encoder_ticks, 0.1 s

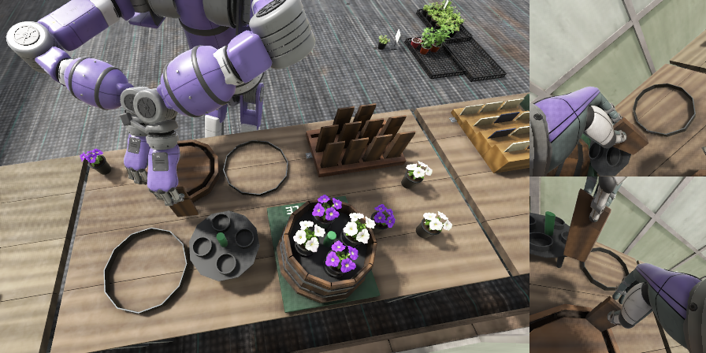R joints 101 30 -107 118 39 -78 98, 450 -33 157, 1 -1 -100, 100 2 1, 24, tips 15 27 125, 21 66 126, 4 65 126, -13 63 122. L joints 129 28 -124 107 65 -67 104, 526 99 247, 1 -1 -100, -95 -30 0, 7, tips 15 -34 125, 21 -56 126, 4 -55 124, -12 -53 122. Torso joints 507. Base. Camera 746 431 838, -48 -18 -86, -30 95 -3
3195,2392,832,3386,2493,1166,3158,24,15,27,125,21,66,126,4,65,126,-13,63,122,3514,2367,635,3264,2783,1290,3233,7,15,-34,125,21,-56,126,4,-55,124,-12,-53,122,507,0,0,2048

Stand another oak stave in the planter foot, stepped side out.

3235,2434,845,3419,2533,1193,3096,26,15,25,125,21,68,126,4,68,126,-13,68,122,3504,2350,637,3275,2773,1280,3263,0,13,-52,118,20,-45,122,4,-53,123,-11,-49,120,508,0,0,2048
